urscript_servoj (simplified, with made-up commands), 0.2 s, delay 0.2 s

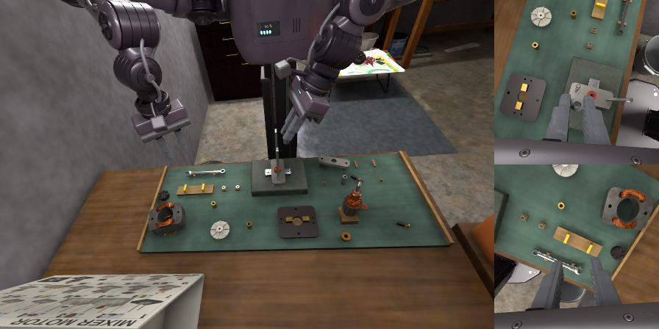R joints 126 52 -125 107 -78 19 -71, 466 -275 228, 0 0 -100, 53 -85 0, 29. L joints 108 39 -103 118 -55 10 -84, 432 2 236, 9 -44 -89, -98 -20 0, 13. Torso joints 749. Base. Camera 879 -22 623, -66 -13 -74, -6 99 -13
right: servoj([2.2047, 0.9058, -2.1863, 1.8747, -1.3673, 0.3265, -1.2440])
right: rq_move(188)
left: servoj([1.8923, 0.6788, -1.7948, 2.0667, -0.9557, 0.1779, -1.4725])
left: rq_move(225)
set_torso([0.749])
set_base([0.000, 0.000, 0.0000])

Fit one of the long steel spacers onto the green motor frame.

right: servoj([2.2060, 0.9069, -2.1856, 1.8763, -1.3680, 0.3269, -1.2436])
left: servoj([1.8763, 0.5995, -1.7799, 2.0246, -0.9491, 0.1595, -1.4367])
left: rq_move(234)
set_base([0.000, 0.000, -0.0002])
